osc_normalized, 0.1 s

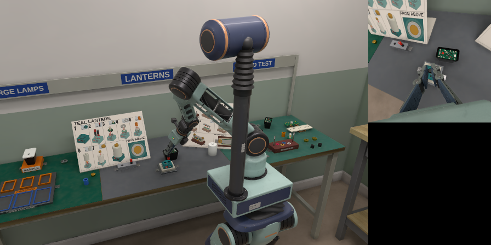R 469 208 114, 51 25 -82, 45 -89 0, 11. Base. Camera -801 632 907, 84 -34 -42, -39 -92 -2

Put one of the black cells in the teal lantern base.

[-0.002, 0.003, -0.010, 0.000, 0.000, 0.000, 1.00, 0.000, 0.000, 0.000]
